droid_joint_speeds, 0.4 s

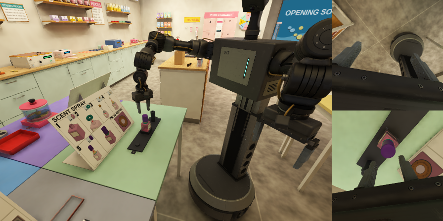R joints 102 18 -116 80 -71 15 53, 598 -187 156, 1 -1 -100, 99 17 1, 48. L joints -31 125 32 126 -69 21 149, 399 423 274, 0 0 -100, 0 -100 0, 110. Torso joints 774. Base. Camera 824 572 592, -38 -78 -49, -89 45 -1

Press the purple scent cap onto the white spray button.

[0.13, 0.44, -0.05, 0.17, -0.08, 0.01, -0.31, 0.56, 0.00, -0.01, -0.01, -0.01, 0.00, 0.00, -0.02, 0.00, 0.000, 0.000, 0.000, 0.000]
